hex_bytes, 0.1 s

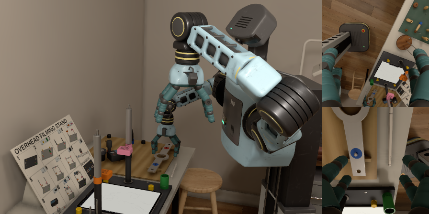R 46 717 1647, 0 100 -5, 97 -1 -26, 84, tips 19 -50 131, 19 50 131, -19 50 131, -19 -50 131. L 69 308 938, 0 100 0, -99 0 -11, 112, tips 19 66 131, 19 -66 131, -19 -66 131, -19 66 131. Base. Camera 820, 1 29 96, 100 -4 0

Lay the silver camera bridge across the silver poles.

91177A8538118217FF3E38008008008008008008008008008008008007FC802800800800800000800800800800800800800800800800800800800800800
